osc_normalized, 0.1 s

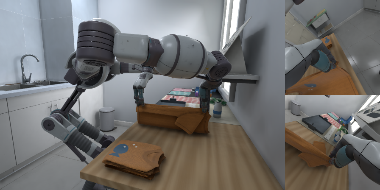R 731 -393 148, 4 9 -100, 29 95 10, 0, tips 20 46 153, 30 63 155, 6 61 153. L 413 -298 147, 1 5 -100, 29 96 5, 0, tips 20 -47 153, 29 -64 154, 3 -60 154. Base. Camera 430 -1160 358, 0 98 -19, 100 1 1

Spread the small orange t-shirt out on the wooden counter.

[-0.006, -0.022, -0.027, 0.024, -0.003, 0.000, 1.00, 0.000, 0.000, 0.000, 0.000, 0.000, 0.000, 0.000, 0.000, 0.000, -0.004, -0.023, -0.026, 0.019, -0.005, 0.000, 0.99, 0.000, 0.000, 0.000, 0.000, 0.000, 0.000, 0.000, 0.000, 0.000, 0.000, 0.000, 0.000]
